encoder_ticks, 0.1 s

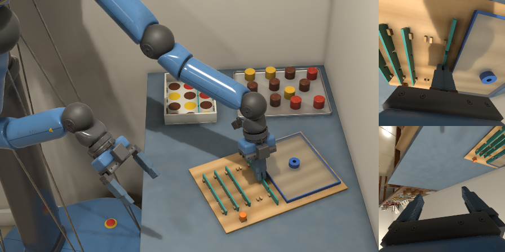R joints 5 -27 145 -12 -69 14, 405 -290 225, 72 -26 -64, 35 94 0, 94. L joints -19 43 34 9 -66 -38, 659 -13 30, 15 -20 -97, 81 59 0, 3. Torso joints 728. Base. Camera 798 -1248 1358, -20 71 -68, 97 23 -4
2107,1738,3700,1909,1258,2210,94,1836,2538,2436,2150,1302,1615,3,728,0,0,2048

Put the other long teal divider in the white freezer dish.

2107,1737,3700,1908,1259,2210,94,1836,2523,2487,2147,1266,1621,0,728,0,0,2048
